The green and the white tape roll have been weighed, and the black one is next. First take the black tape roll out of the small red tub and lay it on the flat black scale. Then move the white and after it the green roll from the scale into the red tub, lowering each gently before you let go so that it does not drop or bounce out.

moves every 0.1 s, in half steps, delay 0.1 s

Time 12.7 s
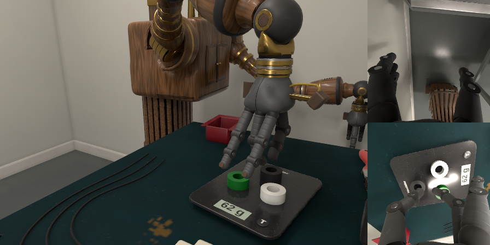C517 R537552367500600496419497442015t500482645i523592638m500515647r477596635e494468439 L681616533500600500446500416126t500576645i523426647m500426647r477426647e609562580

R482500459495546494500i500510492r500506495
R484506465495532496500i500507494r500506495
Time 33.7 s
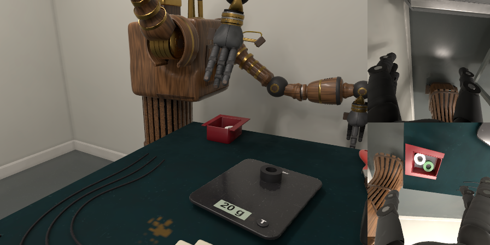C517 R526530447482598499475495403126t500424645i523601630m500574646r477602630e457443463 L681616533500600500446500416126t500576645i523426647m500426647r477426647e609562580

hold
hold
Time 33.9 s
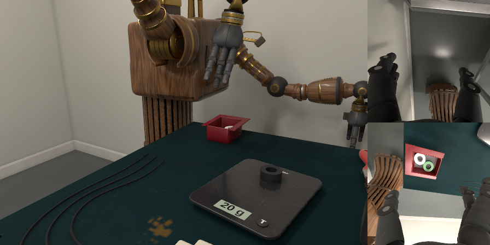C517 R526530447482598499475495403126t500425645i523602629m500574646r477602630e457443463 L681616533500600500446500416126t500576645i523426647m500426647r477426647e609562580

hold
hold
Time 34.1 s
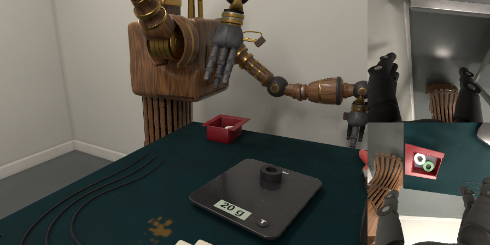C517 R526530447482598499475495403126t500425645i523602629m500574646r477602630e457443463 L681616533500600500446500416126t500576645i523426647m500426647r477426647e609562580

hold
hold
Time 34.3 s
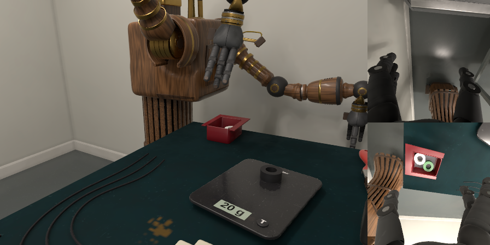C517 R526530447482598499475495403126t500425645i523602629m500574646r477602630e457443463 L681616533500600500446500416126t500576645i523426647m500426647r477426647e609562580

hold
hold
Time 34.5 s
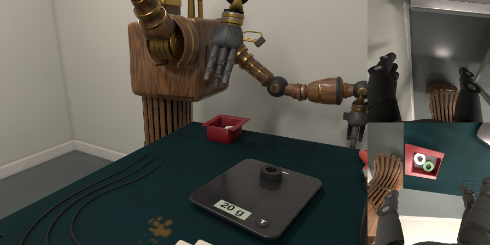C517 R526530447482598499475495403126t500425645i523602629m500574646r477602630e457443463 L681617533500600500446500416126t500576645i523426647m500426647r477426647e609562580

done
